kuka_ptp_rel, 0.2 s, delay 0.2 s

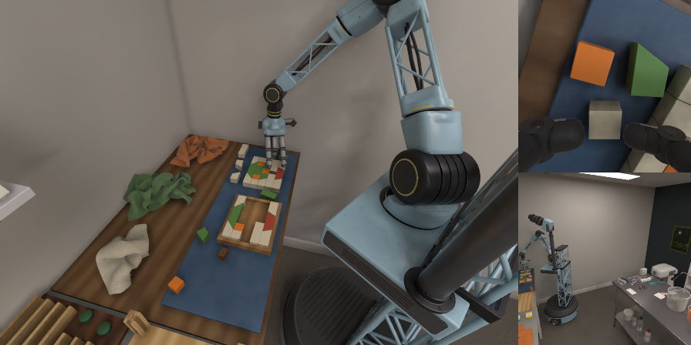R joints 37 44 42 114 -41 42 -116, 642 -42 42, -5 3 -100, -83 56 6, 31, tips 0 -28 158, 30 124 157, 0 26 161, -30 122 160. Torso joints 514. Camera 16 606 687, 56 -51 -65, -66 -75 3

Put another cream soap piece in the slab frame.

PTP_REL {A1 -0.01, A2 -0.01, A3 -0.04, A4 0.09, A5 -0.05, A6 -0.09, A7 0.03}
GRIP(30.9)
